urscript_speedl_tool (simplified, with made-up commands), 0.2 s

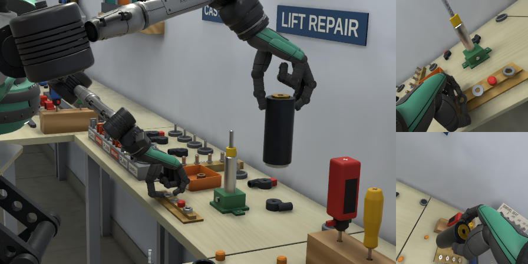R 149 210 1120, 1 100 -1, 98 -1 18, 44, tips 15 17 124, 23 76 125, 6 77 125, -10 43 56, -22 41 51. L -61 525 1501, 9 99 -6, -91 5 -42, 13, tips 17 -26 107, 18 -65 108, 6 -43 74, -9 -41 66, -22 -39 60. Camera 535, 0 23 97, 100 -2 0

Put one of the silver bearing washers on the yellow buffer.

right: speedl(in_tool([0.000, 0.000, 0.000, 0.00, 0.00, 0.00]), a=5)
right: rq_move(177)
right: set_thumb([0.000, 0.000, 0.000])
right: set_index([0.000, 0.000, 0.000])
right: set_middle([0.000, 0.000, 0.000])
right: set_ring([0.000, 0.000, 0.000])
right: set_little([0.000, 0.000, 0.000])
left: speedl(in_tool([0.000, 0.000, 0.000, 0.00, 0.00, 0.00]), a=5)
left: rq_move(228)
left: set_thumb([0.000, -0.014, -0.004])
left: set_index([0.001, 0.011, -0.004])
left: set_middle([0.005, 0.001, -0.016])
left: set_ring([-0.005, 0.000, -0.015])
left: set_little([0.004, 0.000, -0.016])
